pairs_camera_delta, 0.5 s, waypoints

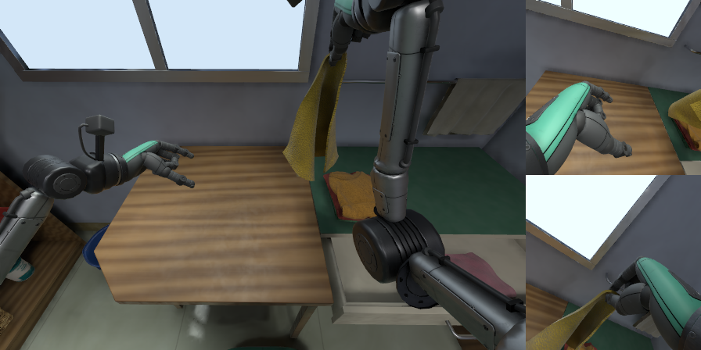R 131 -220 389, 5 28 96, 7 -96 28, 0, tips 15 42 124, 17 53 125, 6 45 63, -10 43 56, -22 42 51. L -171 -17 484, 75 32 58, 24 68 -69, 57, tips 15 3 125, 15 -95 126, 6 -43 74, -10 -41 66, -21 -39 60. Base. Head 0 41. Camera 1375, 0 -71 -70

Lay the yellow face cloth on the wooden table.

R: position x=-24 y=-2 z=+6 rotation rx=-0.1 ry=-11.5 rz=-11.0 thumb thumb_x=+4 thumb_y=+33 thumb_z=-18 index index_x=+7 index_y=-33 index_z=-20 middle middle_x=+0 middle_y=+0 middle_z=+0 ring ring_x=+0 ring_y=+0 ring_z=+0 little little_x=+0 little_y=+0 little_z=+0 | L: position x=+17 y=+0 z=-1 rotation rx=+0.6 ry=+2.0 rz=-2.1 grip=-15 thumb thumb_x=+0 thumb_y=-9 thumb_z=+0 index index_x=+0 index_y=+8 index_z=+0 middle middle_x=+0 middle_y=-1 middle_z=+0 ring ring_x=+0 ring_y=+0 ring_z=-1 little little_x=+0 little_y=+0 little_z=-1 | base forward=+0 left=+0 turn_left=+0.0 | head pan=-0.1 tilt=+0.0
